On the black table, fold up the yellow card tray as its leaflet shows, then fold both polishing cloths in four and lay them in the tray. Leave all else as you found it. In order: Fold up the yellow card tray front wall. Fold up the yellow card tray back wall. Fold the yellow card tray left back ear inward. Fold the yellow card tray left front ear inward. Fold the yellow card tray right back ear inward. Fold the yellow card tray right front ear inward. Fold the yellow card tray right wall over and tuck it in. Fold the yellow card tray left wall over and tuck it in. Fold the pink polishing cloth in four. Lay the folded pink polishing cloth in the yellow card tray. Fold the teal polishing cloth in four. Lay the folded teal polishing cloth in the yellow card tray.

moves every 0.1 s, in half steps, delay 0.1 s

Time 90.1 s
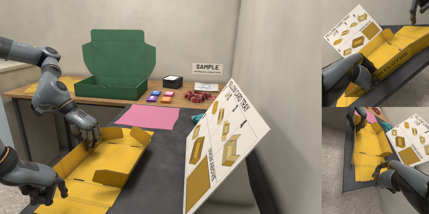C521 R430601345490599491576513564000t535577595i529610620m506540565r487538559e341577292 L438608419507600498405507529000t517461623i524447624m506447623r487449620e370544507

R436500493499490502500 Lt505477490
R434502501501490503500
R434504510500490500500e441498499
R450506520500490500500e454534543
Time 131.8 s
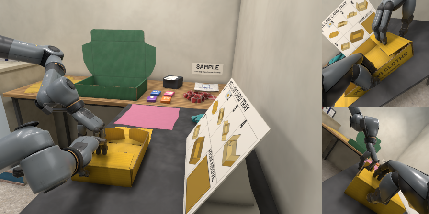C521 R451598385508585552513448584051t517513624i527580625m506581625r484581621e364586320 L442608418495600500402495521000t517462623i524448624m506448623r487449621e377542503

R501504503491500501500t500503500i500497500m500496500r500497500
R502508505484500503500t500505500i500495500m500494500r500495500
R502510505482500504500t500505500
R502510505480500503500t500506499i500496499m500497499e514494503
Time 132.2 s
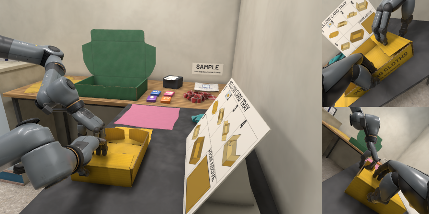C521 R451599386507589545513454588046t517516624i526577625m506579625r485577621e365585319 L442608418495600500402495521000t517462623i524448624m506448623r487449621e377542503

R502508505480498503500t500506499i500497499r500495500
R502510505480500503500t500506499i500496499m500497499
R501512503480500503500r500496500
R502512501482500504500m500496500r500498500
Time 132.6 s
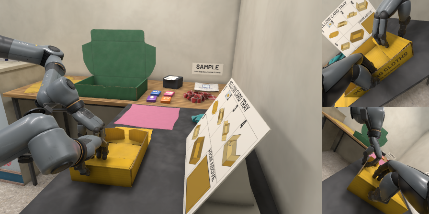C521 R451601386505595532514468594040t517520623i526575624m506578624r485573621e369584319 L442608418495600500402495521000t517462623i524448624m506448623r487449621e377542503

R502512501483500504500i500496500
R503512499484500503500t500504500
R501514498484500503500
R501512498487500501500r500499500 Lt505476490r500504498
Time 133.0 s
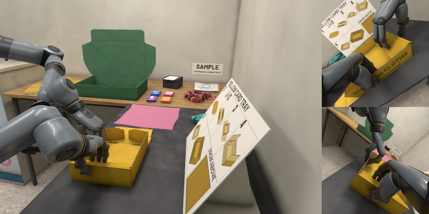C521 R451603386503598520514479597036t517522623i526573624m506576624r485572621e371582319 L442608418495600500402495521000t517462623i524448624m506448623r487449621e377542503

R503510499493500502500t501500500i500498500
R503506499t500498500i500499500
Ri500501500r500499500
Rt500498500m500501500
